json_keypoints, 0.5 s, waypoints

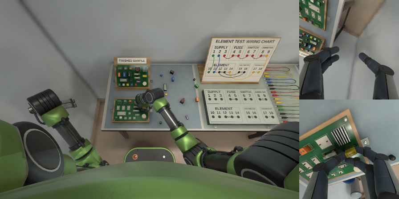R 422 41 -1, -3 0 -100, -34 -94 1, 5, tips 0 -13 143, 12 21 146, -12 -4 138. L 354 419 199, 42 -3 -91, -33 93 -18, 48, tips 0 33 145, 12 -32 147, -12 -32 147. Base. Head 0 65. Camera 91 1 851, 42 0 -91, 0 -100 0
{"right": {"points": [425.7, 41.4, 119.4, 426.3, 52.4, -0.8, 418.0, 29.3, -0.4], "thumb": [0.0, -13.0, 143.1], "index": [11.5, 21.2, 145.7], "middle": [-11.5, -3.9, 137.9]}, "left": {"points": [304.1, 422.6, 307.7, 343.1, 450.8, 192.6, 365.3, 388.0, 204.7], "thumb": [0.0, 32.9, 145.2], "index": [11.5, -32.0, 146.6], "middle": [-11.5, -32.0, 146.6]}, "base": [0.0, 0.0, 0.000], "head": [-0.002, 1.135]}

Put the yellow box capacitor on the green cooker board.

{"right": {"points": [424.5, 39.6, 104.2, 424.3, 48.4, -15.9, 417.5, 29.6, -15.6], "thumb": [0.0, 13.1, 128.1], "index": [11.5, -8.7, 134.7], "middle": [-11.5, -4.1, 137.3]}, "left": {"points": [304.1, 422.5, 307.8, 342.9, 450.8, 192.7, 365.2, 388.0, 204.7], "thumb": [0.0, 33.1, 145.2], "index": [11.5, -32.3, 146.6], "middle": [-11.5, -32.3, 146.6]}, "base": [0.1, 0.0, 0.000]}
